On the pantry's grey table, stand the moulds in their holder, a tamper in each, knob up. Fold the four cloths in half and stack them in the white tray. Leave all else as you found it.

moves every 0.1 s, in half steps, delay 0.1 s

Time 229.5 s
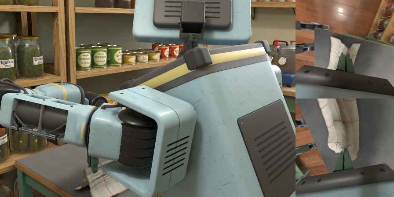C515 R490622532500600499426500567002e546575584 L460624498501600500426501567002e414553436

R494454506502500499500 L495454504501500502500
R479462519502500501500 L480460517503500503500
R464470532504500505500 L463470530503500503500
R453480544506500505500 L452480542504500505500e504488507
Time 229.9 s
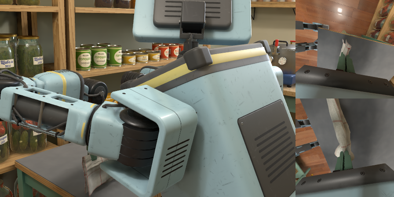C515 R487613535499600500425499567002e545570584 L457614500499600502426498567002e415549435

R444488551508500506500 L446488550504500507500e507488515
R441492554508502506500 L442492551506500506500
R441494554507500508500 L441492552506500506500
R441492554507500508500e488486495 L441490554507500508500
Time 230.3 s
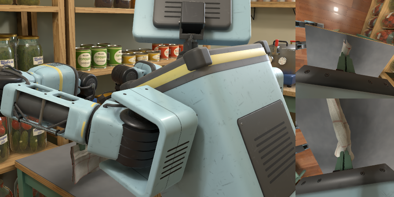C515 R475610545495600505426493567002e542568583 L445611511495600505426493567002e416547438

R442492556507500508500 L443490553507500508500
R442492556509500508500 L442490551507500508500
R441492552508500506500 L442492551506500506500
R441492554508500506500 L441492552507500508500
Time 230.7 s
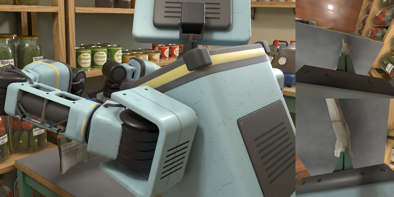C515 R463608557490599509426486566002e537566581 L432609522490599510426486566002e417548443

R441494554507500508500 L442492551507500508500
R444494551507500508500 L446492550506500506500e513498529
R450492547506500506500 L449494545506500506500
R456494541506500506500 L455494539504500507500
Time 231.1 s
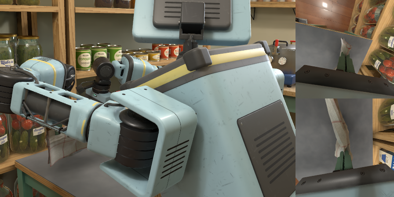C515 R450606568485598513427480565002e532564578 L420607533486598514427480565002e420548449

R462496535506502506500 L462496533504500505500
R469496528506502505500 L471494528504500505500
R477496522505500503500 L477496520504500505500
R486498515e492490494 L485498513
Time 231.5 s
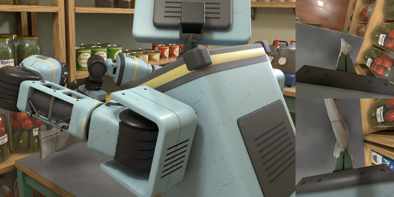C515 R443605575482597516428476565002e528563575 L413606540482597516428476565002e422549454

R490498509 L490500509
R495500506
L498500501
hold
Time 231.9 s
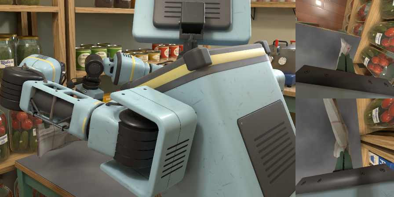C515 R441604576481597517428475565002e527562574 L411606541481597517428475565002e423549455

R500500500
L500500500
hold
hold
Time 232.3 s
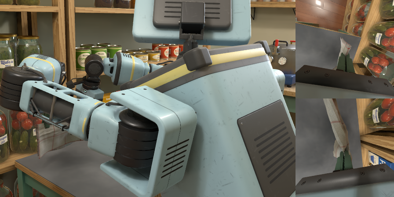C515 R441604576481597517428475565002e527562574 L411606541481597517428475565002e423549455

hold
hold
hold
B500499500
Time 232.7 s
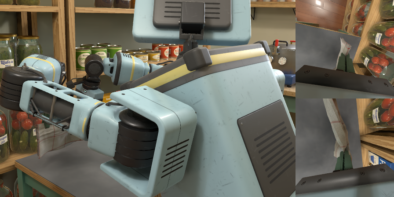C515 R441604576481597517428475565002e527562574 L411606541481597517428475565002e423549455

B500497500
B501495500
B501494500
B501492500
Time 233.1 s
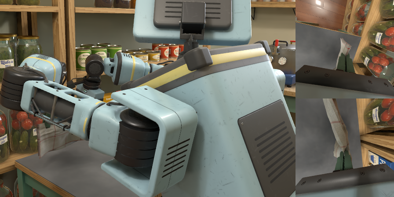C515 R442604578481597517428475565002e528562576 L412606543481597517428475565002e424549456

B501490500
B501488500
B501486500
B502484500
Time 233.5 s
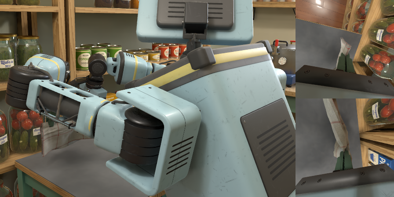C515 R444604581481597517428475565002e531562580 L415606546481597517428475565002e427549461

B502483500
B502481500
B502479500
B502478500
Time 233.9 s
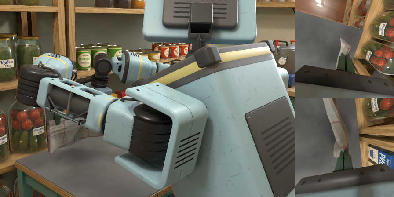C515 R449604588481597517428475565002e536562587 L419606553481597517428475565002e432549467

B502476499
B503475499
B503473500
B503472500
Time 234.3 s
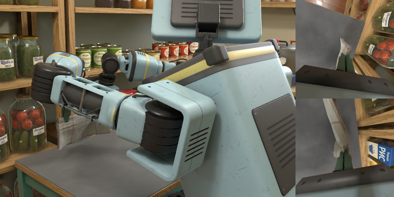C515 R456604597481597517428475565002e543562596 L426606562481597517428475565002e438549477

B503471500
B503470500
B503468500
B503467500
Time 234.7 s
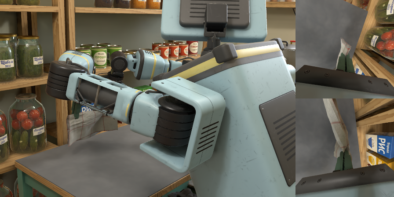C515 R463604608481597517428475565002e550562607 L433606573481597517428475565002e446549488

B504466500
B504465500
B504464500
B503464500
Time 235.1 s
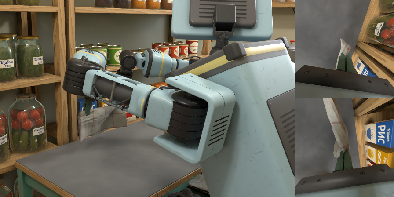C515 R472604620481597517428475565002e560562620 L442606586481597517428475565002e455549500

B503463499
B504462499
B504461500
B504461500
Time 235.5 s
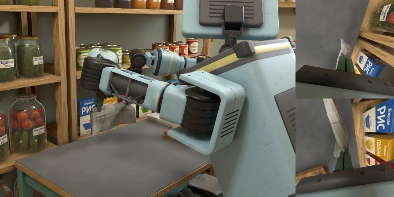C515 R482604634481597517428475565002e570562634 L452606599481597517428475565002e465549514

B504461500
B504460500
B504460500
B504460500
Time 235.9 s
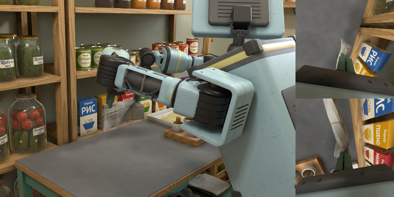C515 R493604648481597517428475565002e580562648 L463606613481597517428475565002e476549529

B505460500
B505460500
B504461499
B504461499
